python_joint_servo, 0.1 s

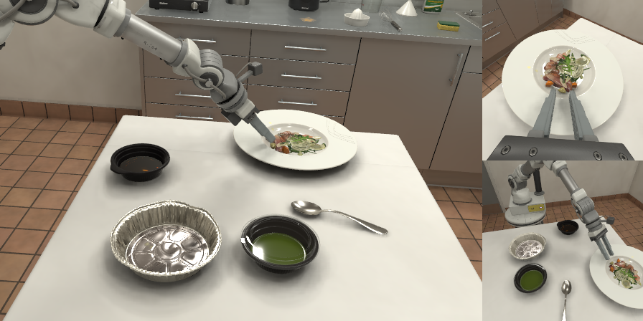R joints -37 52 -13 71 33 18 153, 685 389 56, 56 36 -75, 53 -85 0, 26. Torso joints 275. Camera 622 -560 555, 1 85 -52, 100 3 7
arm.servo_j([-0.652, 0.907, -0.234, 1.235, 0.581, 0.321, 2.667])
arm.gripper.move(0.026)
torso.move(0.275)

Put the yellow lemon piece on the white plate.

arm.servo_j([-0.682, 0.804, -0.275, 1.298, 0.569, 0.368, 2.682])
arm.gripper.move(0.066)
